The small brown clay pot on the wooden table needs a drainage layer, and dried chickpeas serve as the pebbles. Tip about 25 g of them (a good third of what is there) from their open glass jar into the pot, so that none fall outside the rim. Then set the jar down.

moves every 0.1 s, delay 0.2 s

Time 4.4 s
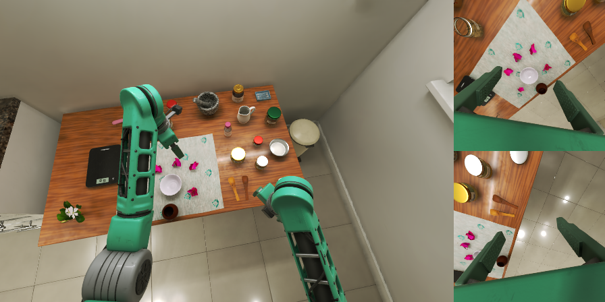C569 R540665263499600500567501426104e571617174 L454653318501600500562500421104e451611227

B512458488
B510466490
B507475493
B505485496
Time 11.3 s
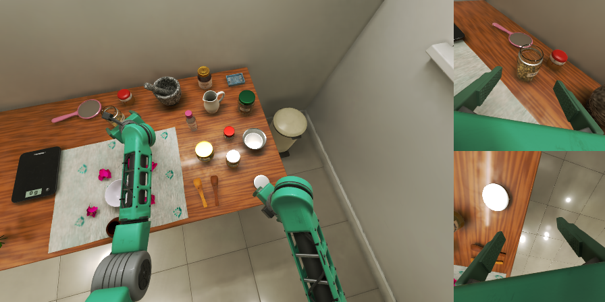C569 R540665263499600500567501426104e568617174 L391663351434551555564501577104e442626223

hold
hold
hold
L494505504500499500500
L488510509
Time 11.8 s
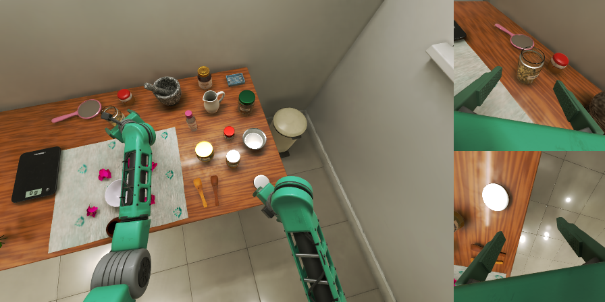C569 R540665263499600500567501426104e568617174 L391663352433550555563500577104e442626223

L481515514
L478516518
L477519518
L476518519
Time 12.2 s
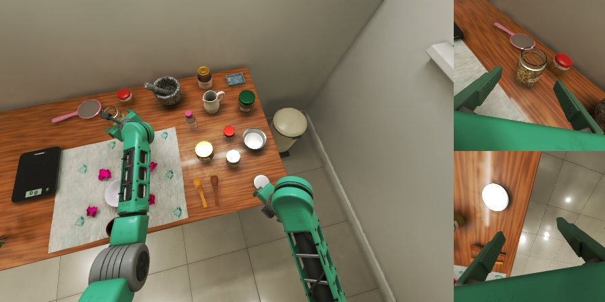C569 R540665263499600500567501426104e568617174 L385667356433550554563500578104e440623230

L477518519
L477517518
L482515515501500500500
L486511511
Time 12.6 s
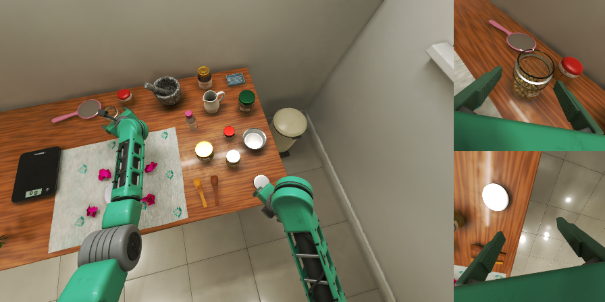C569 R540665263499600500567501426104e568617174 L376674363432550554562500578104e435615242

L493507506500500500500
hold
hold
hold
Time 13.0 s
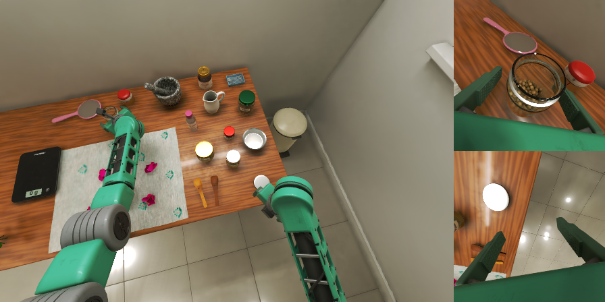C569 R540665263499600500567501426104e568617174 L371678367432550554562500578104e432608249

hold
L500500500500500500460
L500500500500500500460
L500500500500500500460
